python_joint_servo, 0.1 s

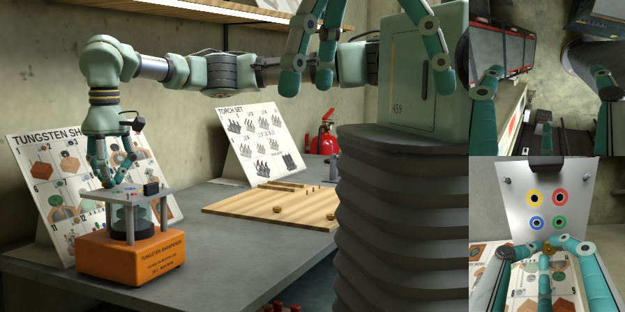R joints 83 29 -75 64 -142 122 154, 619 -241 180, -1 0 -100, 95 30 -1, 20, tips 0 -17 146, 22 0 145, -15 3 144. L joints -11 125 28 117 -86 104 -85, 346 359 386, 0 0 -100, 0 -100 0, 142, tips 0 82 147, 71 -41 147, -71 -41 147. Torso joints 448. Base. Camera 537 853 397, -16 -98 -16, -99 16 0
right.servo_j([1.457, 0.512, -1.305, 1.125, -2.484, 2.130, 2.692])
right.gripper.move(0.020)
right.move_thumb(0.000, -0.017, 0.146)
right.move_index(0.022, 0.000, 0.145)
right.move_middle(-0.015, 0.003, 0.144)
left.servo_j([-0.189, 2.174, 0.489, 2.040, -1.506, 1.823, -1.486])
left.gripper.move(0.142)
left.move_thumb(0.000, 0.082, 0.147)
left.move_index(0.071, -0.041, 0.147)
left.move_middle(-0.071, -0.041, 0.147)
torso.move(0.448)
base.move(0.000, 0.000, 0.000)

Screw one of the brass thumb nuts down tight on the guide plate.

right.servo_j([1.455, 0.515, -1.303, 1.135, -2.486, 2.126, 2.696])
right.gripper.move(0.027)
right.move_thumb(0.000, -0.020, 0.146)
right.move_index(0.023, 0.003, 0.145)
right.move_middle(-0.019, 0.012, 0.146)
left.servo_j([-0.181, 2.171, 0.487, 2.045, -1.508, 1.827, -1.485])
